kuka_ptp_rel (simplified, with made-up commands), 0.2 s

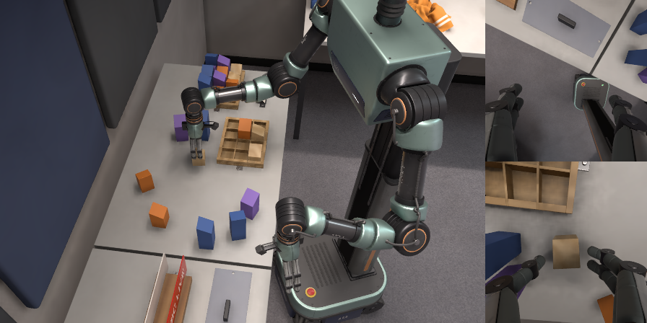R joints 21 3 70 3 -91 -78, 532 -262 81, 0 0 -100, 23 97 0, 64, tips 0 -41 145, 12 40 147, -12 40 147. L joints 2 30 116 33 -114 104, 403 342 222, 0 0 -100, 0 -100 0, 126, tips 0 75 145, 12 -74 147, -12 -74 147. Torso joints 930. Base. Camera 664 884 1365, -16 -62 -77, -97 26 0

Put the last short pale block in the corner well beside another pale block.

R: PTP_REL {A1 0.45, A2 -0.11, A3 -4.27, A4 -0.12, A5 3.79, A6 0.06}
R: GRIP(55.1)
R: SET_thumb({thumb_x 0.0, thumb_y 2.1, thumb_z 0.0})
R: SET_index({index_x 0.0, index_y -1.9, index_z 0.0})
R: SET_middle({middle_x 0.0, middle_y -1.9, middle_z 0.0})
